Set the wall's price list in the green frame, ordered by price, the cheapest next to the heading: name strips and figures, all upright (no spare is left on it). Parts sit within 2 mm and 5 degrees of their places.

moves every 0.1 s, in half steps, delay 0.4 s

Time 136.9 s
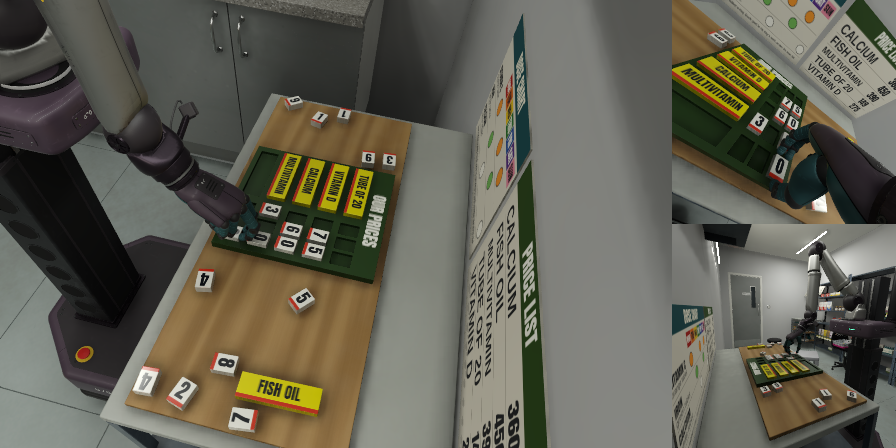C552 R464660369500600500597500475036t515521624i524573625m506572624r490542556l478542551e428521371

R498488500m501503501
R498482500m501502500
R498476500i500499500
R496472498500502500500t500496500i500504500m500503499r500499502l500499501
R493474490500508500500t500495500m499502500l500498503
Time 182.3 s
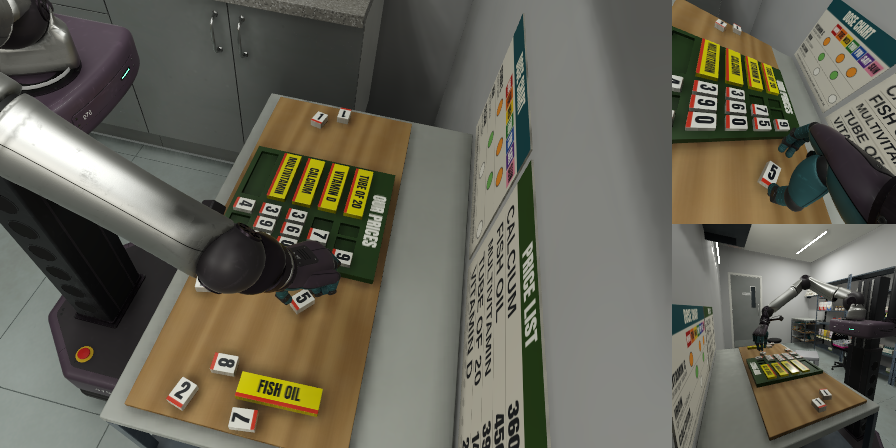C552 R496657338500600500579500561047t515516624i524578625m506578625r490540566l478539560e407553331

hold
R500514502
R500530504
R500536504
R500530504500498500500t500506500i500495500m500494500
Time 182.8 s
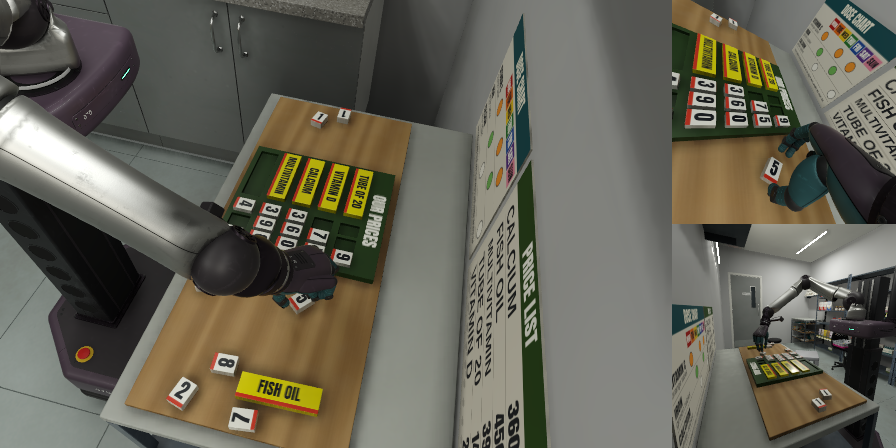C552 R496657337500600500580500560047t515516624i524578625m506578625r490540566l478539560e407552331

Rt500512500i500488500m500488500
R498506500
Rt501505500i500498500m500498499l500500499
Rt501511498i499497499m500497498r500501498l501500498
Rt502519495i499494498m499493497r500500497l501500497
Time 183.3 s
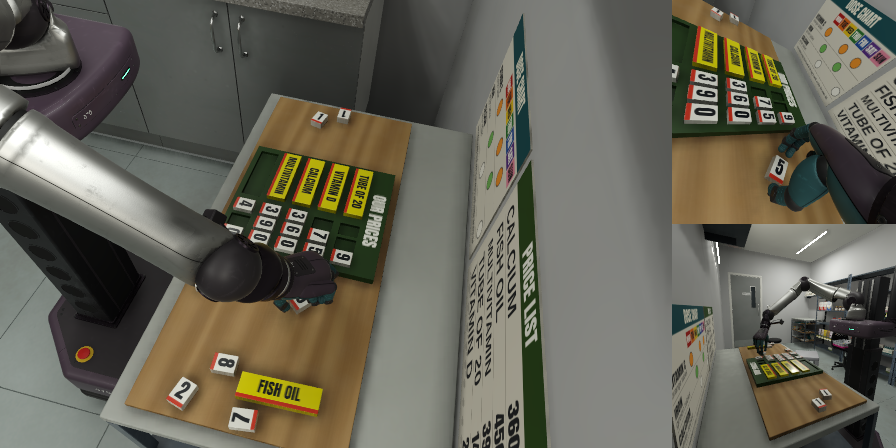C552 R496662338500600500580500560045t515517624i524577625m506577625r490540566l478539560e408556330

R498498502i499492498m499491497
R498488502t502520495i499489498m499489497r500500497l501501497
R498474504500502500500t501519495r500500497
R491452514500508500500l501501498
R481438527500516500500r500500497l500500498
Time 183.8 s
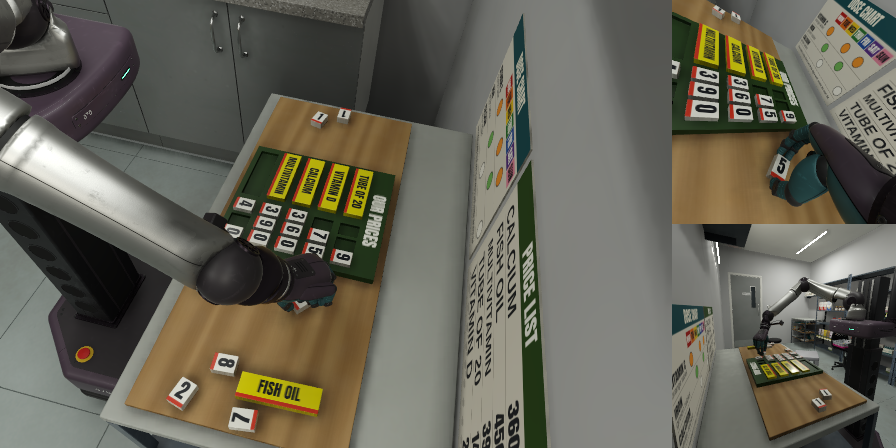C552 R496663337500600500579500561032t515524624i524571625m506571625r490540564l479539558e408557330

R459444554500532500500
R440460577500548500500r500501497l500500498
R423480602500562500500
R414490614500570500500
R408498621500574500500r500501498l500501499
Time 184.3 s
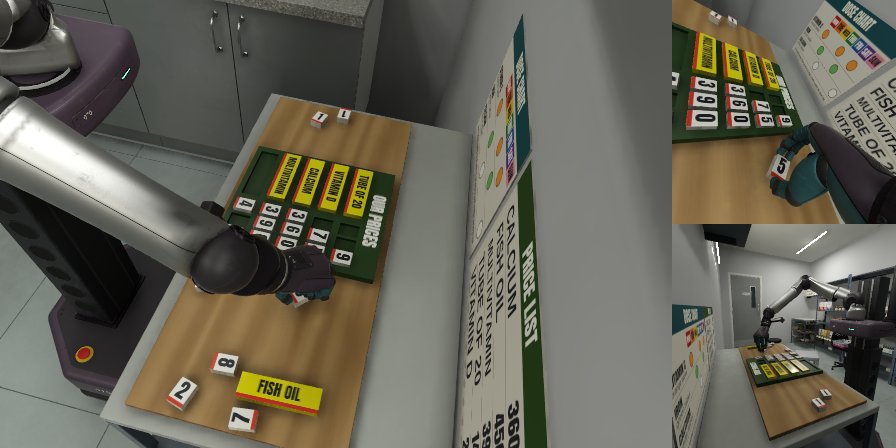C552 R495656340500600500582500557031t515524624i523570626m506570625r490540560l479540554e404547333

R408500619500574500500
R414504610500568500500
R423508592500560500500r499501499l500501499
R441514567500544500500
R460516546500530502500
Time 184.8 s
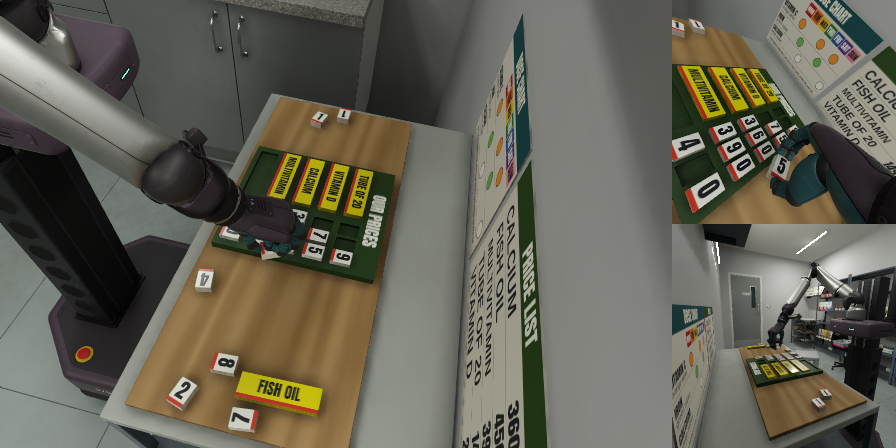C552 R481652358500600500598500520031t515524624i523570626m506570625r490541557l479540552e400532342

R477516525498516502500
R489512513
R496508506
R498504502500500500500
hold
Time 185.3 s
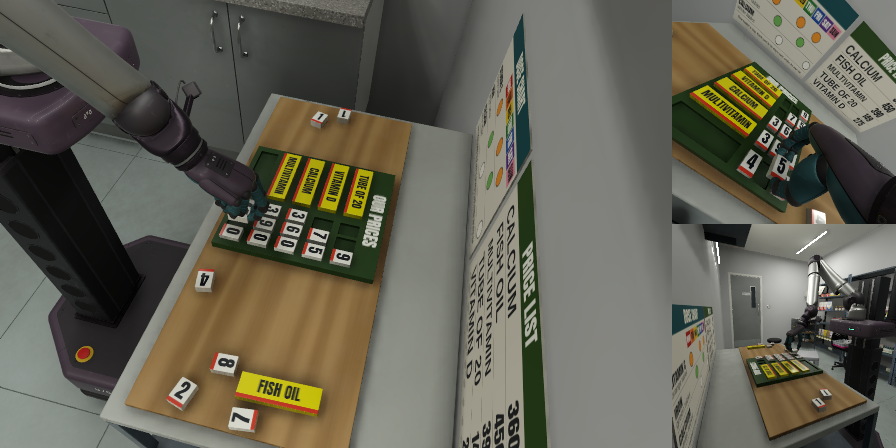C552 R466654376500600501598500480031t515524624i523570626m506570625r490542556l478542551e407526349

hold
hold
R500504500
R500510500
R500514500
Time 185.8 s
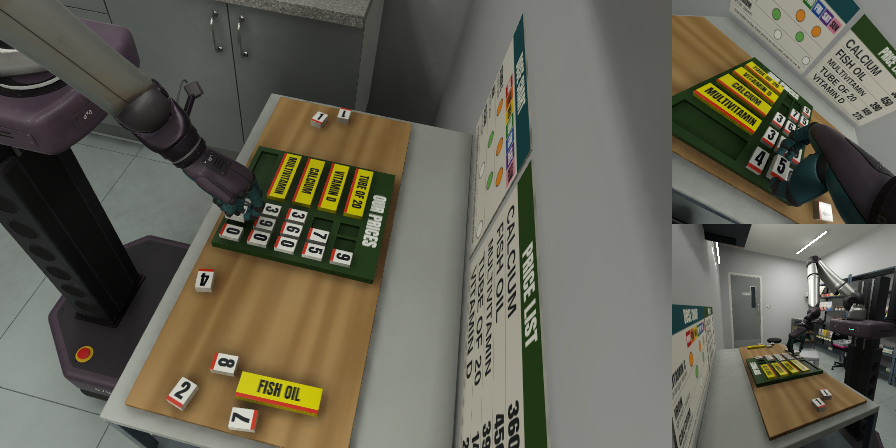C552 R465656377500600500598500478031t515524624i523570626m506570625r490542556l478542551e408527349

R500516500
R500514500e503522482
R500512500
R498510500t500519495m500490497r500501500
R498506502
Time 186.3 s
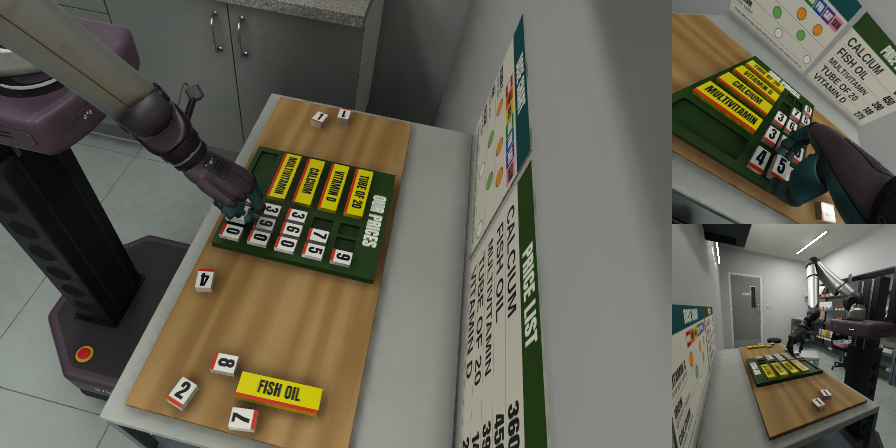C552 R466658377500600500598500478031t515524624i523570626m506570625r490542556l478542551e410530347

hold
hold
hold
R500502500
hold
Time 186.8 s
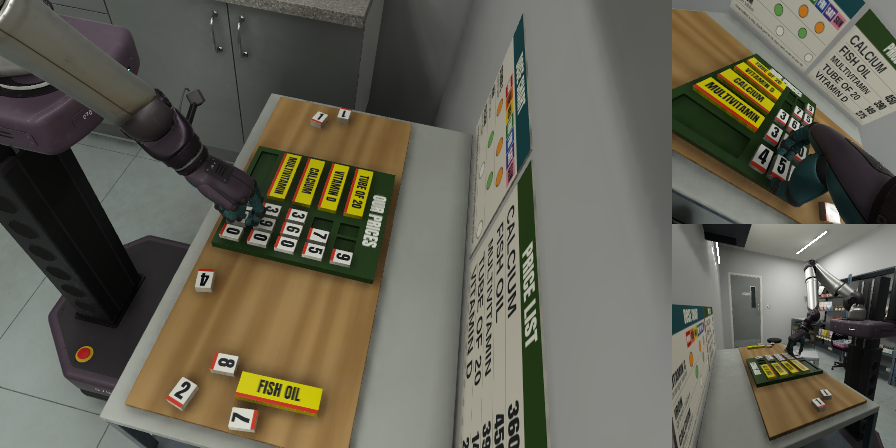C552 R466660377500600500598500478031t514524624i524570626m506570626r490543556l478542551e410532345

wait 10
Rt501515496i499492498m500493498
Rt500505499i500497499m500498499
Rt500499500i500501500m500501500
Rt500497500i500504500m500504500
Rt500497500i500505500m500505500
R500498500
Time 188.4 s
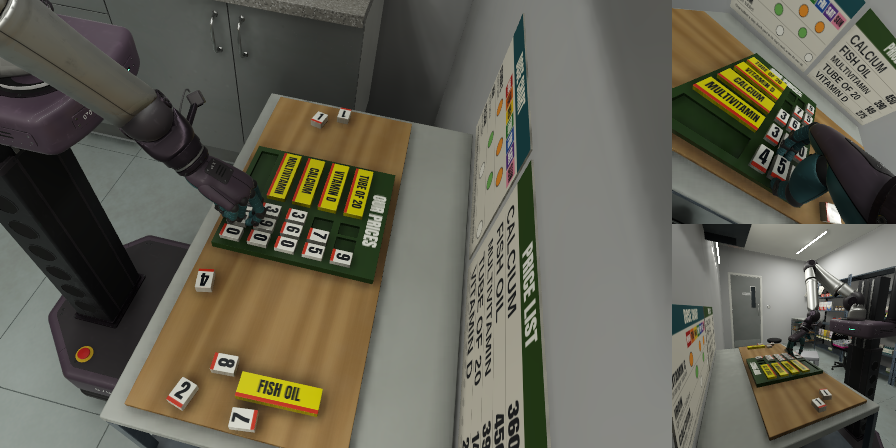C552 R466660377500600500598500478031t514524624i523570626m506570625r490543556l478542551e410533344

hold
Rt500499500m500505501
R500500500i500504501
Rm500505502
R498500500m500506502
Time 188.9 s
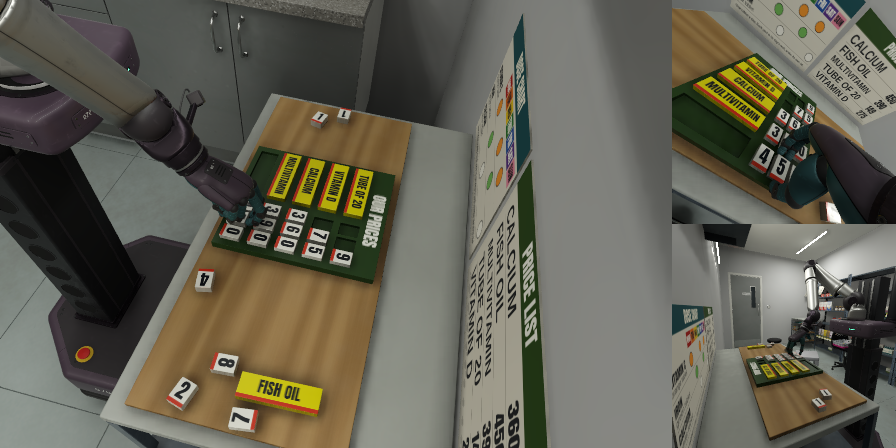C552 R466660377500600500598500478037t514520624i523572625m506572624r490543556l478542551e410533344

R500498500i500504500
R500494500i500504500
R502488500m500505501
R500482500m500505501
R500476500
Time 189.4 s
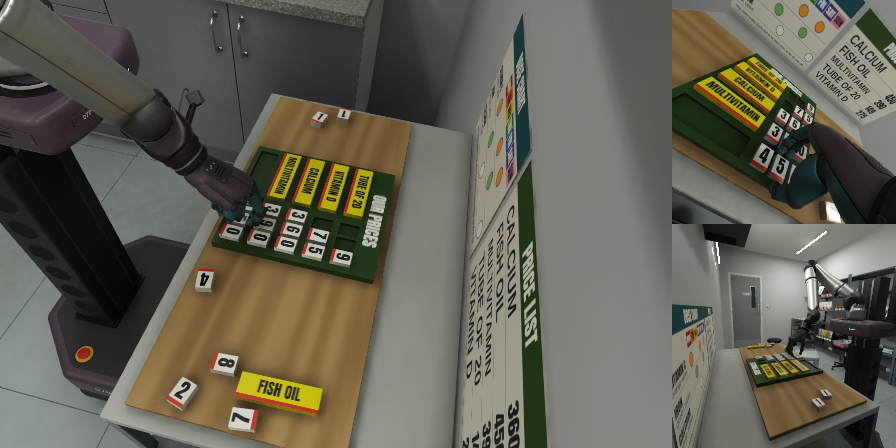C552 R465660377500600500598500478040t514519624i523574626m506574625r490543556l478542551e410533345

R500474498500498500500t500496500i501506500m500508500r500499502l500499501
R499474488500492500500t501496500i500503500r500497503l501497503
R496478470500484500500t501497500i500501500r500499505l500499504
R491484435500468498500i500498500r500499503l501499503
R485490401500452498500m500497500r500500502l500500502
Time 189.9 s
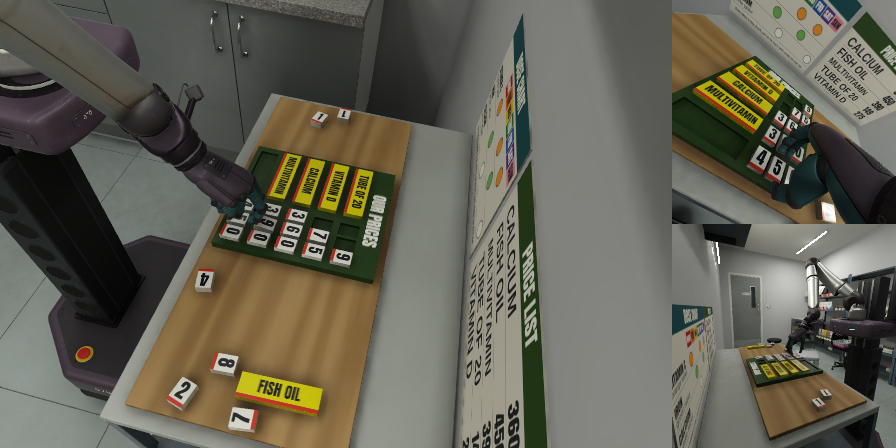C552 R466656377500600500598500478044t514519624i523578626m506578626r490543556l478542551e408528348

R479496371500438500500m500495500r500501504l500500503
R474498350500430500500r500501504
R472500342500426500500l500501503e365592433
R472500338500424500500r500500502l501500502e393604437
R472500340500424500500r500499501
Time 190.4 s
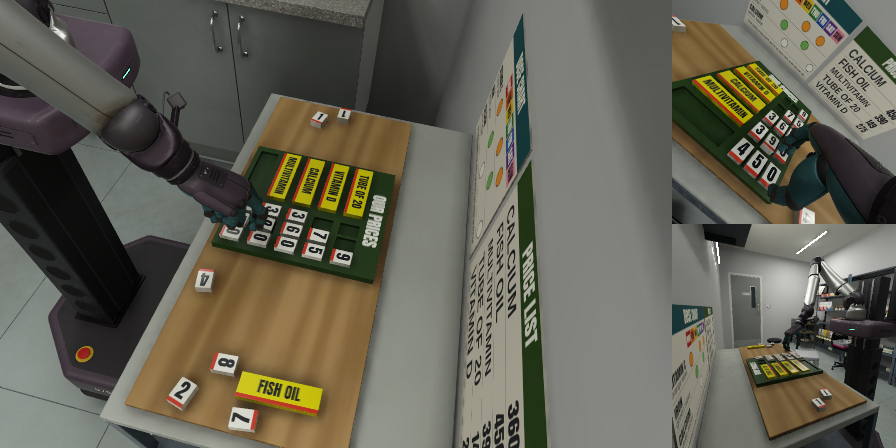C552 R465653364500600500600500502049t515516624i524578626m506580626r490541561l478539556e391528344

R474500342500424500500
R474500342500424500500r500499501
R476500347502424500500r500499501l500499501
R479504361502430502500
R482510381500440502500
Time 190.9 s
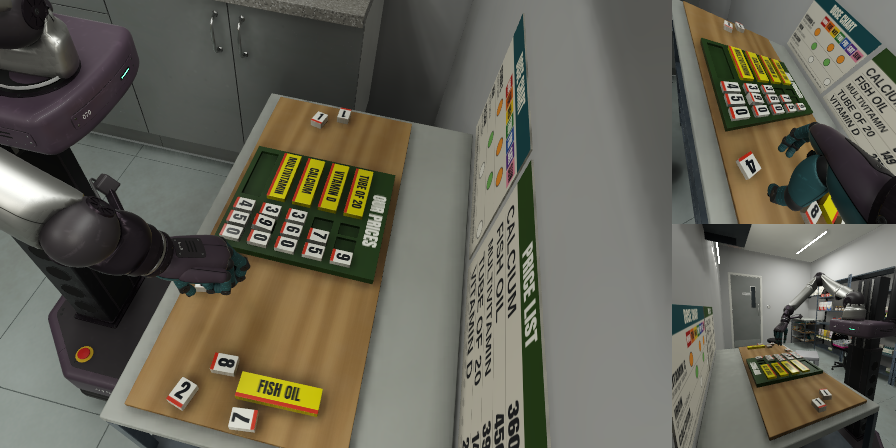C552 R460653331500600499585500552048t515516624i524578626m506578626r490541565l479540559e371548331

R488516413500456502500
R491520443500470502500
R495516472500482502500
hold
hold
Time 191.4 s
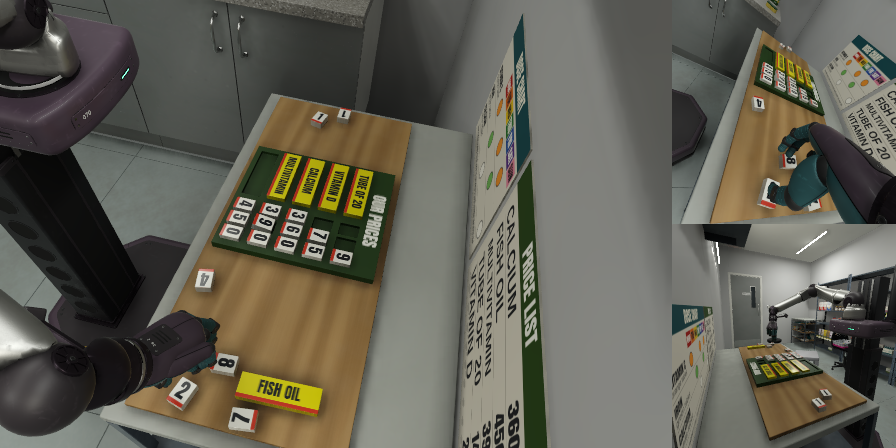C552 R457655305501600500555499583048t515516624i524578626m506578626r490540566l478539560e377563324

R500498502
hold
hold
hold
R500514502
R500530504
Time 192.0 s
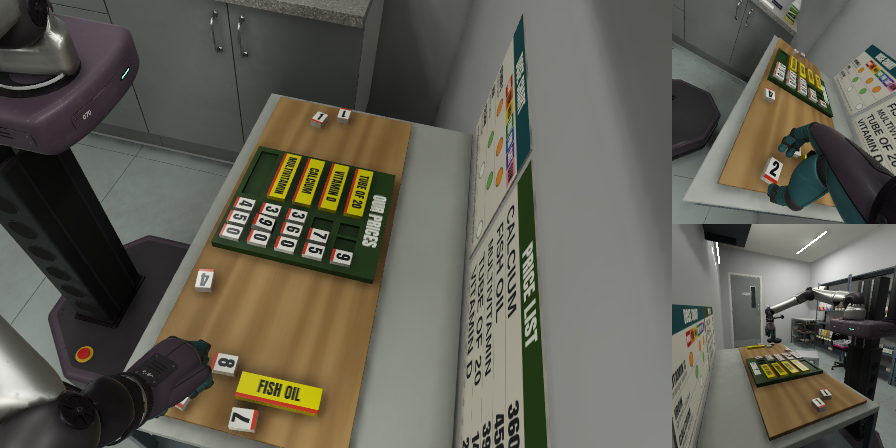C552 R456657299500600500546500589048t515516624i524578626m506578626r490540566l478539560e384570323

R500536504
R500528502t500506500i500493500m500493500
R498516502t500512500i500487500m500487500
Rt500512500
Rt501505499i500497499m500497499r500500499l501500499
Rt501512497i499496498m500496497r500500497l501501498
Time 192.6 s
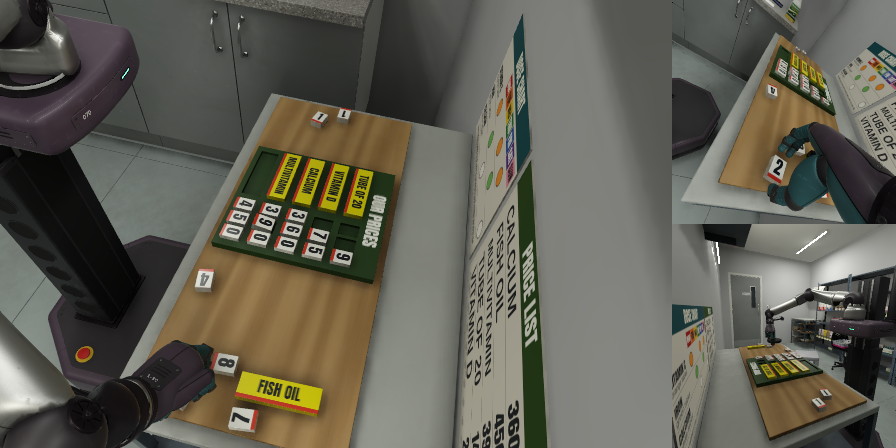C552 R456661299500600501546500589047t515516624i524578626m506578626r490540566l478539560e385572322

Rt502519495i499492497m500492496l501500497
R498496502t502520495i499491498r500500497l501500497
R500486502i499490498m500490497r500500497l501500497
R500472504498502500500t502519495r500500497
R507452514498506500500i499489498r500500497l500500498
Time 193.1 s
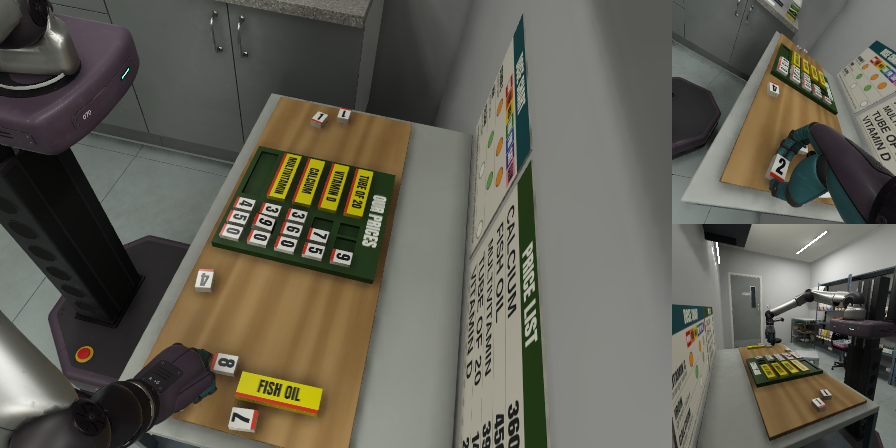C552 R456663299500600500546500589031t515523624i524570625m506570625r490540564l479539558e385573322

R516440531500514500500r500500497l500500498
R535444558500528500500
R552460587500542500500r500501497l500501498e471444517
R566478611500554498500e475438521
R576490626500560498500e493438522
